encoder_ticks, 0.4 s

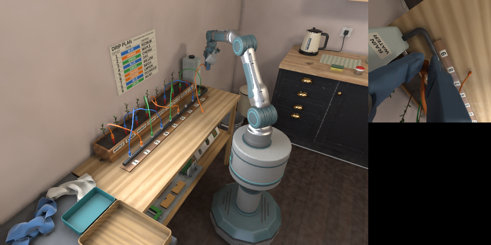R joints 53 32 72 3 70 -83, 432 -516 243, 10 -7 -99, -48 87 -11, 12. Torso joints 92. Base. Camera 170 1177 1001, 21 -78 -60, -97 -25 -1
2651,2411,2865,2077,2839,1107,12,92,0,0,2048

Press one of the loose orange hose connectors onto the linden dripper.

2622,2449,2872,2269,2794,1180,0,92,0,0,2048
